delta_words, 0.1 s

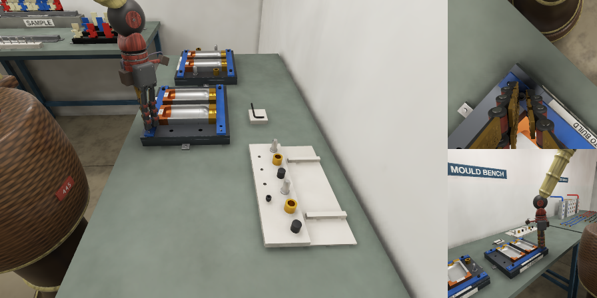R -229 413 590, -1 100 -8, -73 5 68, 10. Camera 481, 0 67 74, 100 1 0

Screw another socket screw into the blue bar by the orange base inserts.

R right 1 down 2 tipnear 1 open 15
